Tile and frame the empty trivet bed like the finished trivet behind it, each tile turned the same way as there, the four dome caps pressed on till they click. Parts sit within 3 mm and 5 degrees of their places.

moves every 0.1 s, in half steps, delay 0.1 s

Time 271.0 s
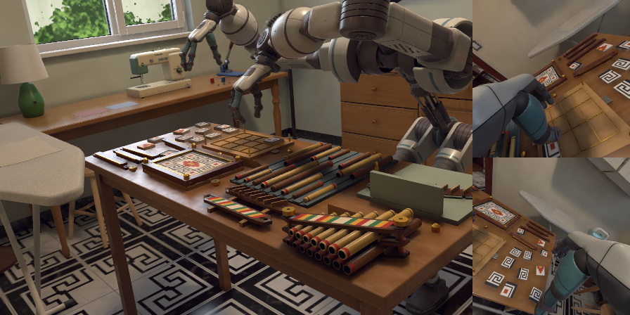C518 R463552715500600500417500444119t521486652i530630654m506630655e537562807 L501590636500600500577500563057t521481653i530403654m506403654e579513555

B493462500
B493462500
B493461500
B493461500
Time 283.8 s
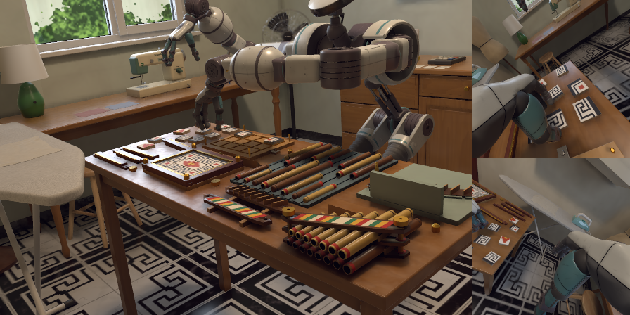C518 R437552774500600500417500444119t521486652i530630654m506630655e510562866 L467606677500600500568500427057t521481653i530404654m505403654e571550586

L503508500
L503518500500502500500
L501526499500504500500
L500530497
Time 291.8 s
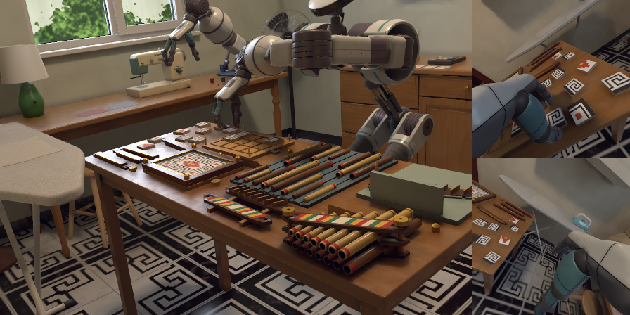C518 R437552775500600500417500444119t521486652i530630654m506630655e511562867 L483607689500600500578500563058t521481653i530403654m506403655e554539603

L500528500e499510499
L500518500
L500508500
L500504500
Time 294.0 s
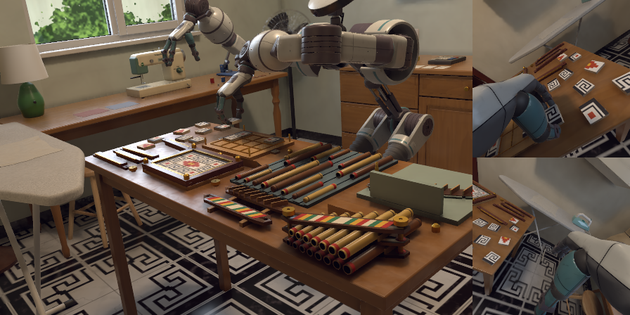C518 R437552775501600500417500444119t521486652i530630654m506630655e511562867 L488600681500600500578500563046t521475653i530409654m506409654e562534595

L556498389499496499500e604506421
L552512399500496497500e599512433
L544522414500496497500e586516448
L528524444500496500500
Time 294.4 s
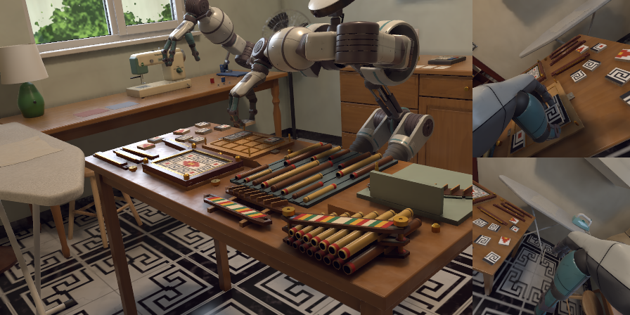C518 R437552774500600500417500444119t521486652i530630654m506630655e511562867 L501600656500600501576500565046t521475653i530410654m506409654e589535577

L514526472
L504520493
hold
hold
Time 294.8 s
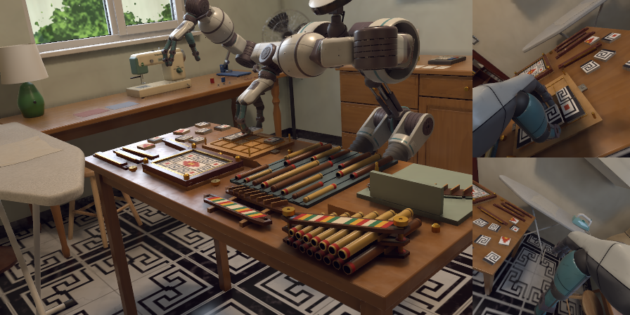C518 R437552775501600500417500444119t521486652i530630654m506630655e511562867 L504604650500600500575500566046t521475653i530410654m506409654e593538575

hold
hold
L500500500
L500502500500502500500
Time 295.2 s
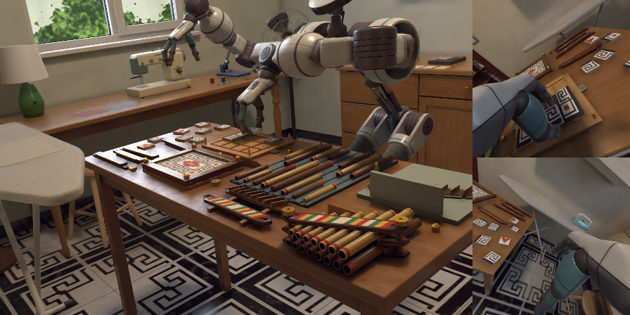C518 R437552775500600500417500444119t521486652i530630654m506630655e511562867 L504604650500600500575500566046t521475653i530410654m506409654e592538575

L499506499500506500500t500490498
L499512499500506500500
L499518499500504500500
L499520499
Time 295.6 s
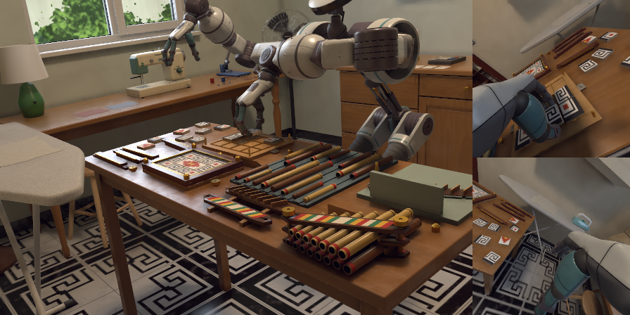C518 R437552775500600500417500444119t521486652i530630654m506630655e511562867 L504606650500600500577500564046t521475653i530410654m506409654e593540574

L500518500500502500500
L500512500
L500508500
hold
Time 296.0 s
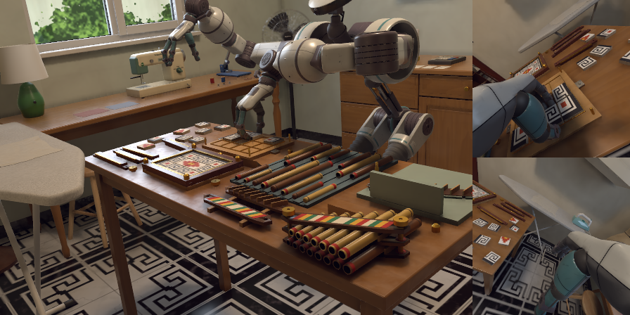C518 R437552775501600500417500444119t521486652i530630654m506630655e511562867 L504609650500600500578500563046t521475653i530409654m506409654e593541574

L500502500
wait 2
Lt500495500i500503500m500502500
Lt499500500i500501500m500501500
L500500500501500499500t500501500i500499500m500499500
hold
Lt500501500i500499500m500499500
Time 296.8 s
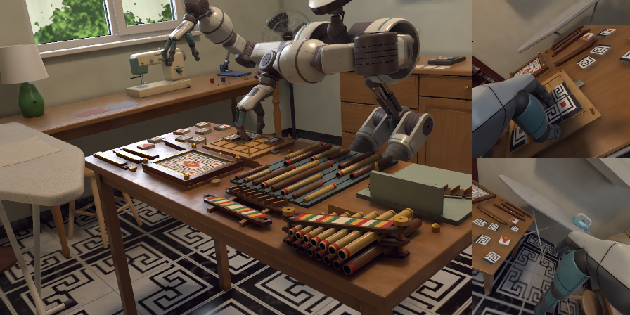C518 R437552775501600500417500444119t521486652i530630654m506630655e511562867 L504610650500600501578499563048t521477653i530409654m506409654e593542574

Li500499500m500498500
Lt500504500i500496500m500496500
Lt500503500i500495500m500497500
hold
L500494500i500499500
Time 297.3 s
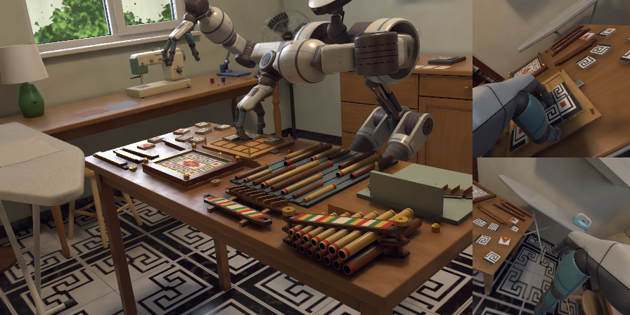C518 R437552775501600500417500444119t521486652i530630654m506630655e511562867 L504610650501600501578499563055t521480653i530404654m506405654e593542574

L499484501
L486468507m500499500e489474509
L465452512
L436452521
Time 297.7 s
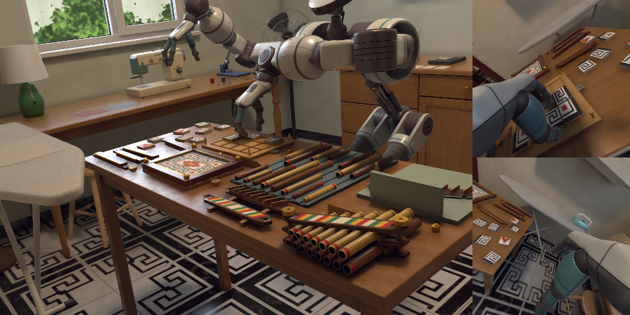C518 R437552774500600500417500444119t521486652i530630654m506630655e511562867 L502605651501600501578499563056t521480653i530404654m506404654e593539575

L408466528500498500500
L390484534t501500500e415488553
L385494537499498501500e413492559
L386500538e417500560
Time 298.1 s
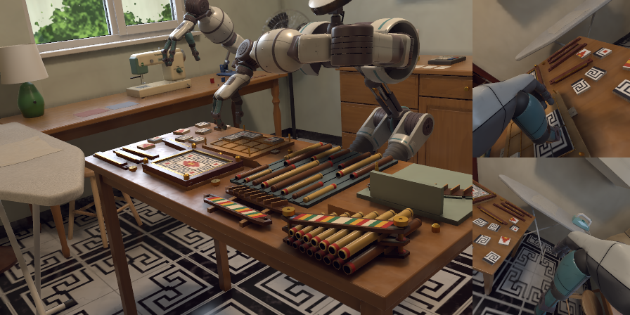C518 R437552775500600500417500444119t521486652i530630654m506630655e511562867 L482599656501600501577498564056t521480653i530404654m506404654e579535583

L387506537e420510563
L396512533e430510561
L411526528e441516555
L437532519499498504500
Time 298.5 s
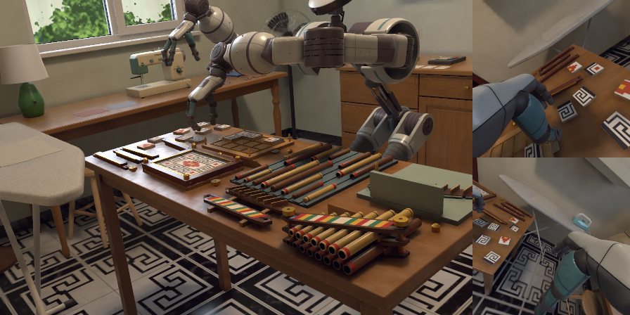C518 R437552775500600500417500444119t521486652i530630654m506630655e511562867 L459600664501600501577499564056t521480653i530404654m506404654e561536596

L466534508
L487524502
hold
hold
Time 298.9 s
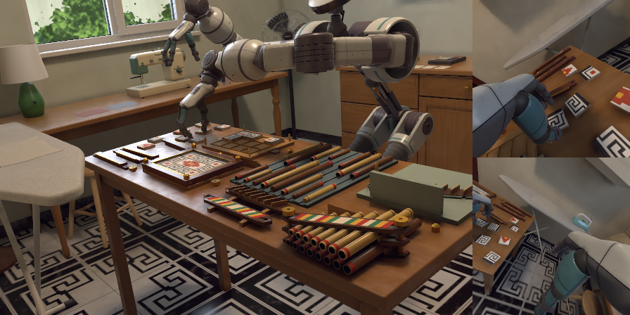C518 R437552774501600500417500444119t521486652i530630654m506630655e511562867 L452606665500600500576500565056t522480653i530404654m506404654e555540601

L500500500500500500500
hold
hold
L500508503500504500500e498516496
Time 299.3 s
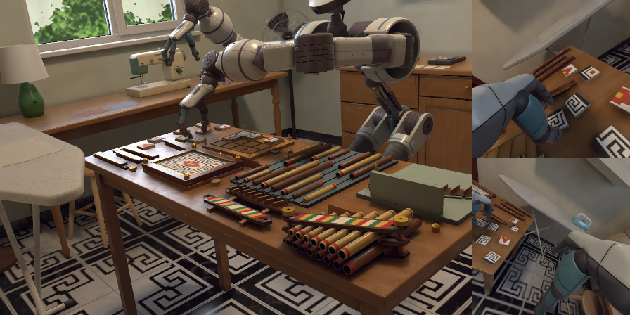C518 R437552775501600500417500444119t521486652i530630654m506630655e511562867 L452606666500600500576500565056t522480653i530404654m506404654e555540601

L500518506500506500500e498518496
L500528503
L499524501500502500500
L501526501
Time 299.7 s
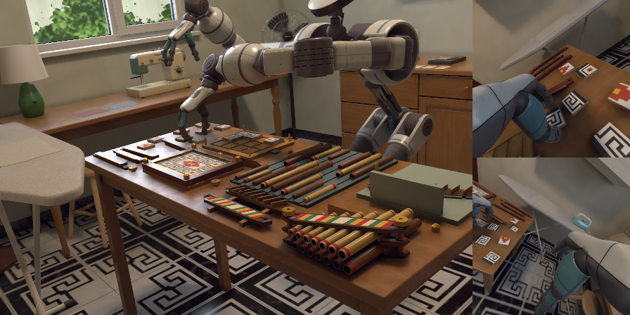C518 R436552774500600500417500444119t521486652i530630654m506630655e510562867 L452610666500600500578500563056t522480653i530404654m506404654e555543601

L500518500
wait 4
Lt500498500i499501500m500501500
Lt500495500i500505500m500505500
Lt500491500i500508500m500508500
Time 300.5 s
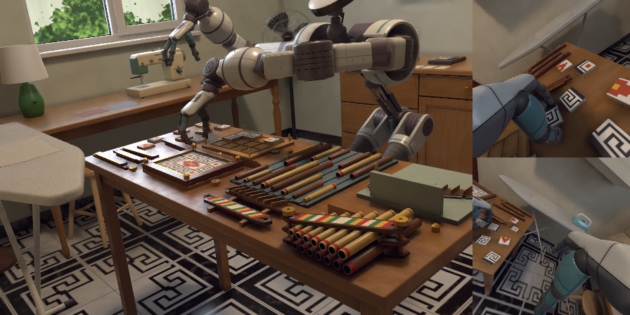C518 R437552775500600500417500444119t521486652i530630654m506630655e511562867 L452613666500600500578500562056t522480653i530404654m506404654e554545601

Lt500489500i500510500m500510500
Lt500497500i500501500m500500499
Lt500493499i500502499m500499499
Lt500490498i500503499m500500499
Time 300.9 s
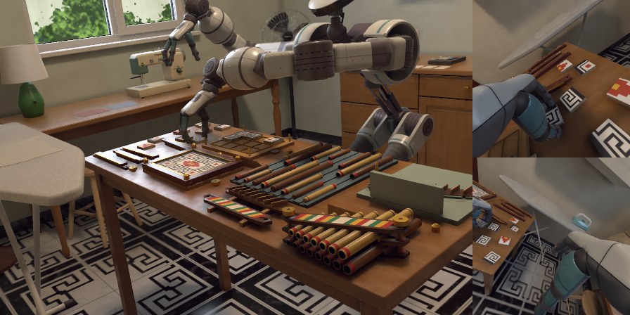C518 R437552775500600500417500444119t521486652i530630654m506630655e511562867 L452613666501600500578499562046t522477654i530410655m506410655e554545601

Lm500502500
L500500500t501490498i500507499m500505499
L500488500
L503472497
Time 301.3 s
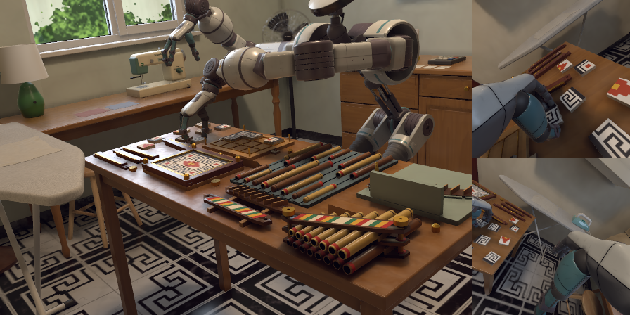C518 R437552775501600500417500444119t521486652i530630654m506630655e511562867 L453612666501600500578499562046t522475653i530409654m506409654e555545601

L516448482e520468483
L533432463e542456465
L557440436500498500500e563468444
L574462416500496500500e585478428
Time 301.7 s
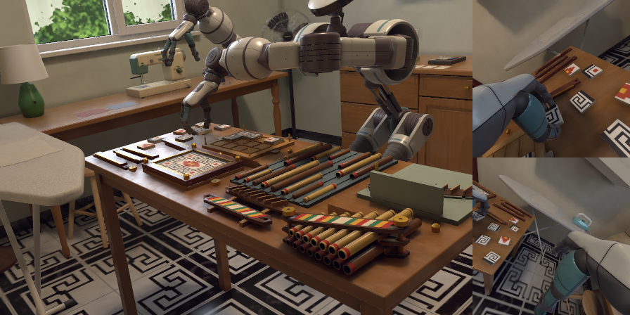C518 R437552775500600500417500444119t521486652i530630654m506630655e511562867 L459600659500600500578500563046t522475653i530409654m506409654e563538594

L582486404e593496425
L583490403500496500500e600496429
L588504404e606506431
L582500407501496499500e607506440
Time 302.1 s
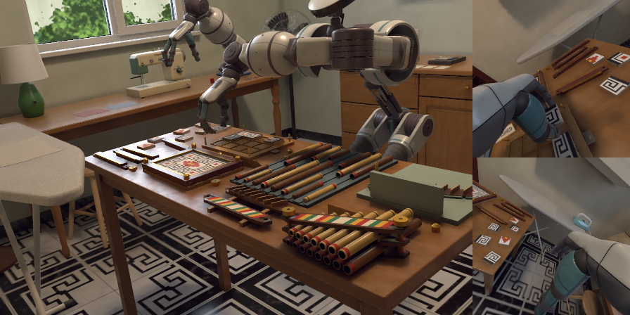C518 R437552774501600500417500444119t521486652i530630654m506630655e510563866 L475598641499600500576501565046t522475653i530409654m506409654e579538582

L576516415500496497500e600514447
L563522425e587516459
L541526451e557514475
L520524478
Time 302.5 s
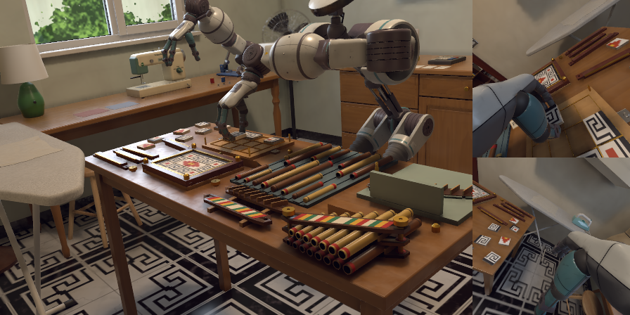C518 R437552774501600500417500444119t521486652i530630654m506630655e510563867 L492602624500600500575500566046t522475653i530409654m506409654e603541570

L505514494
hold
L500500500
L500500500500498500500
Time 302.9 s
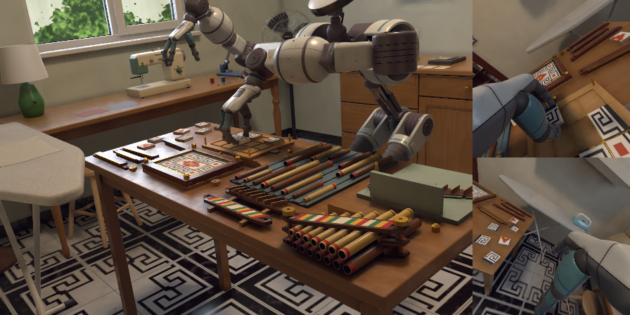C518 R437552775501600500417500444119t521486652i530630654m506630655e511562867 L492604623500600500575500566046t522475653i530409654m506409654e604542570

hold
hold
L499504501500504500500
L499508501500506500500
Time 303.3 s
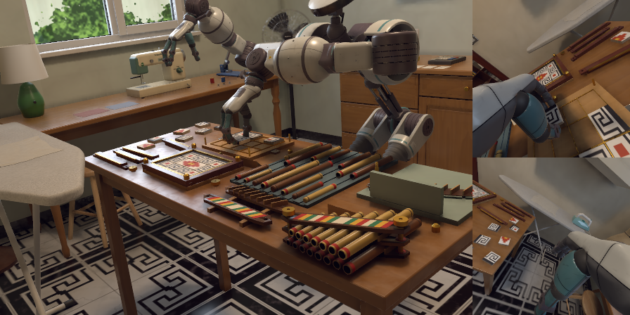C518 R437552775501600500417500444119t521486652i530630654m506630655e511562867 L492604623500600500575500567046t522475653i530409654m506409654e604542570

L500514500500504500500
L500518500500502500500
L500518500500502500500
L500516500
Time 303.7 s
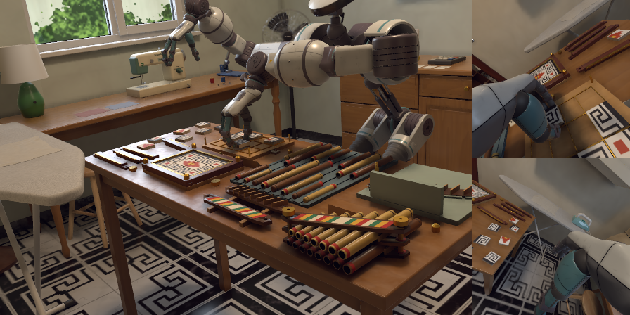C518 R437552775501600500417500444119t521486652i530630654m506630655e511562867 L492608623500600500577500564046t522475653i530409654m506409654e604544569

L500512500
L500508500
hold
hold
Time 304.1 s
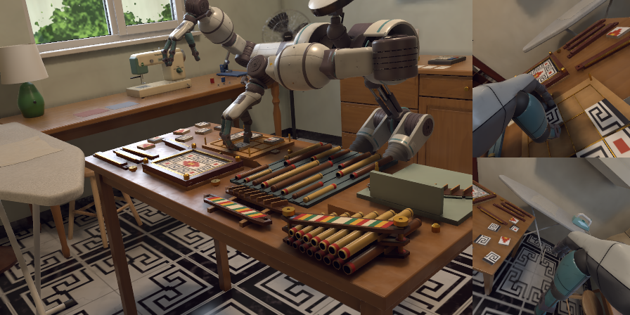C518 R437552775500600500417500444119t521486652i530630654m506630655e511562867 L492610623500600500577500564046t522475653i530409654m506409654e604545569

Lt500492499i499505499m500503500
L501502499501500499500t500497500i500502500m500501500
Lt500501500i500499500m500499500
hold
Lt500501500i500499500m500499500
Lt500501500i500499500m500499500
L500500500t500503500i500496500m500497500
Lt500504500i500495500m500497500
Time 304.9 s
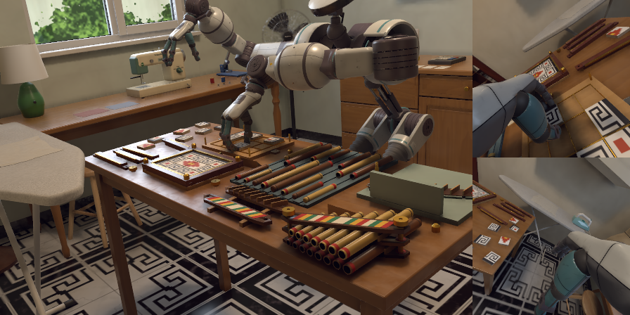C518 R437552775500600500417500444119t521486652i530630654m506630655e511562867 L492610623501600500577499564049t522477653i530408654m505407654e604545569

hold
L499496501t500501500i500497500
L500486503e499488501
L498474514500508500500i500500501e496480504
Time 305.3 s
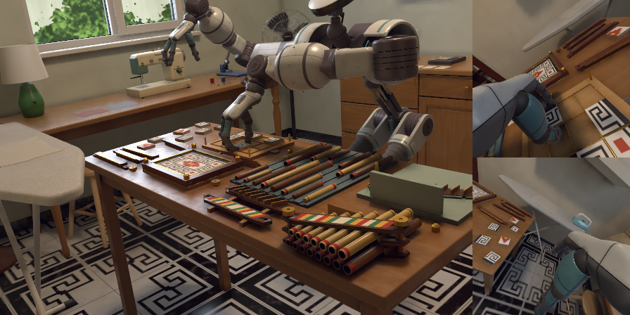C518 R437552775501600500417500444119t521486652i530630654m506630655e511562867 L492610623501600500577499564056t521480653i530403654m505404654e604545569

L493466542500524500500i500501500m500499500e493478505
L486468573500540500500t500501500e482482508
L482480599500552500500e467494513
L480488613500560500500e459500517
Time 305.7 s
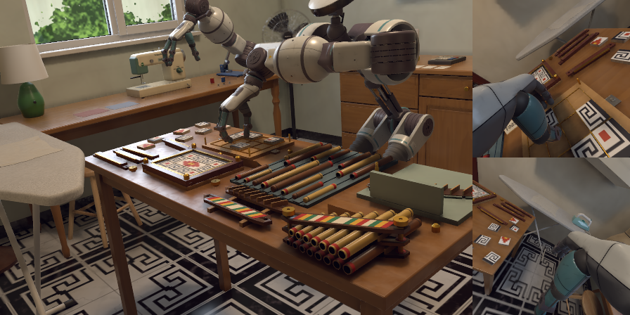C518 R437552774500600500417500444119t521486652i530630654m506630655e510562867 L491604631501600500586499551056t521480653i530404654m505404654e602541570

L479496617500564500500e453502520
L479498617501566501500e450504523
L479500617501566501500e449504524
L478500619503564500500e442506529
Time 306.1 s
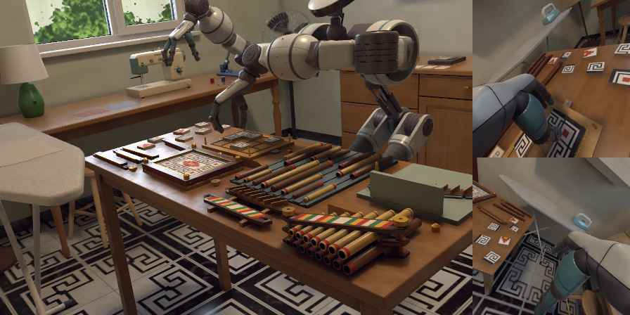C518 R437552775500600500417500444119t521486652i530630654m506630655e510562866 L486602656501600499600499507057t521481653i530404654m505403654e592541574

L478500619503564500500e433510537
L478504619503564500500e430516540
L476504618503564500500e426516547
L477502613503562500500e427516553
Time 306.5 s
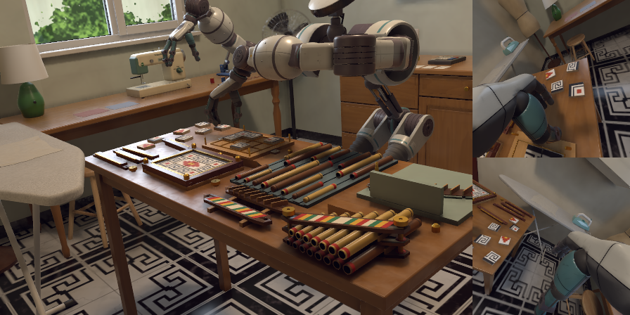C518 R437552775501600500417501444119t521486652i530630654m506630655e510563866 L481602681501600499592499461057t521481653i530404654m505403654e578542582

L482510602503556500500e432530549
L485514580501544501500e446528543
L490520550501528501500e465526528
L494514524503514500500e482518514
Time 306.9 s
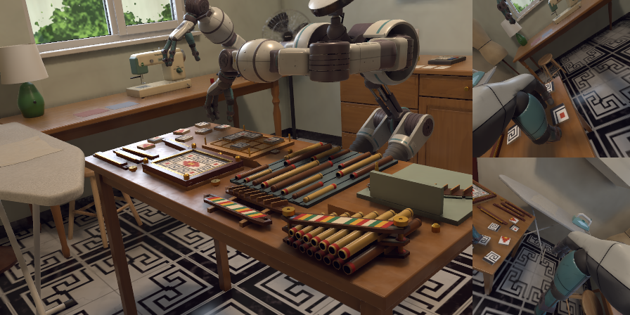C518 R437552775501600500417500444119t521486652i530630654m506630655e511562867 L476604703500600499567499426057t521481653i530404654m505403654e561547594

hold
L499500501
hold
hold
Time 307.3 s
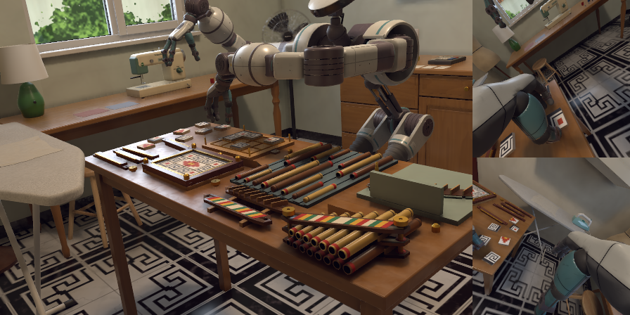C518 R437552774500600500417500444119t521486652i530630654m506630655e510562866 L476606705500600500565500424057t521481653i530404654m505403654e561549594

L503510500500498500500
L504518498500496500500
L504526498
L501528499
